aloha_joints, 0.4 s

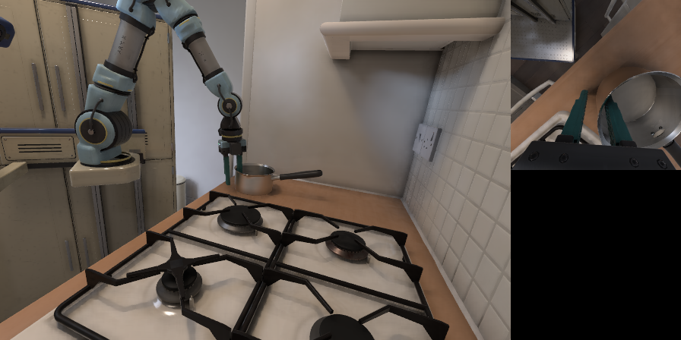R joints 22 16 1 132 4 27 67, 526 -264 27, 9 0 -100, 100 -2 9, 28. Torso joints 669. Camera 266 -967 298, 41 86 -29, 91 -41 7
[0.387, 0.278, 0.017, 2.307, 0.061, 0.477, 1.169, 0.35, 0.669]

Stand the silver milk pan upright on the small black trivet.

[0.388, 0.293, 0.018, 2.312, 0.063, 0.453, 1.166, 0.35, 0.669]
